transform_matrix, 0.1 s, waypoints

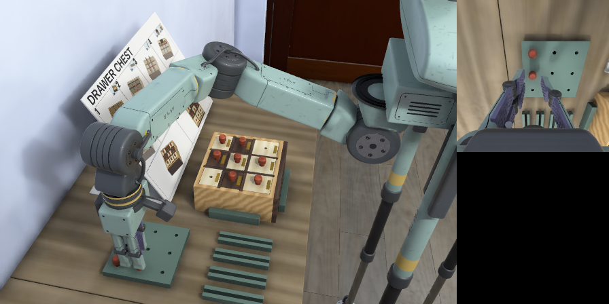R 647 365 68, 0 0 -100, 0 -100 0, 29. Base. Camera 383 802 720, 16 -74 -65, -98 -21 0
matrix: 1.000 0.000 -0.001 0.647 0.000 -1.000 -0.002 0.365 -0.001 0.002 -1.000 0.068; gripper: 0.029
base: 0.000 0.000 0.000

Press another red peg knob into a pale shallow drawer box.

matrix: 1.000 -0.004 -0.005 0.647 -0.004 -1.000 0.002 0.365 -0.005 -0.002 -1.000 0.038
